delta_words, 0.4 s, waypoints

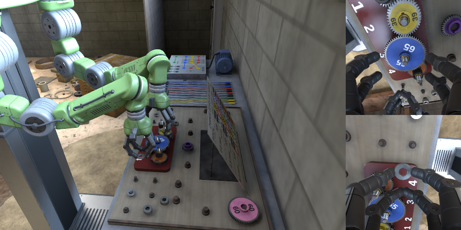R -132 554 652, 0 100 -1, -100 0 3, 22, tips 19 -19 146, 18 19 146, -18 5 145, -18 -5 145. L -82 533 768, -7 99 -16, 91 0 -42, 71, tips 19 42 147, 18 -45 147, -18 -44 147, -18 46 147. Base. Camera 656, -2 53 85, 100 4 0

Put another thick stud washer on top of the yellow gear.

R right 35 up 17 away 86 cw 8 close 15t500516493i500479491m500480489r500521489 L right 19 down 2 away 94 tipaway 4 ccw 10 tipright 1 close 24t500491500i500519500m500518500r500480500 B500500500
